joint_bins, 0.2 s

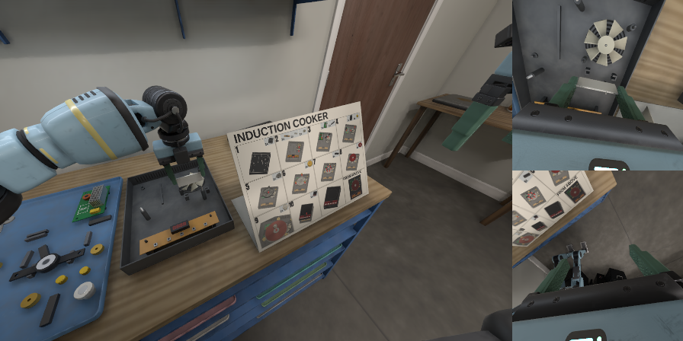R joints 25 128 18 103 130 -93 21, 402 -421 1154, 0 0 -100, 0 -100 0, 110. L joints 122 23 -88 73 -88 95 -111, 604 140 956, 0 1 -100, 34 -94 -1, 71. Torso joints 387. Base. Camera 205 -12 1299, 75 -10 -65, -13 -99 0

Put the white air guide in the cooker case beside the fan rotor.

128 128 128 128 128 128 128 255 121 124 125 126 124 121 129 141 128 128 128 128
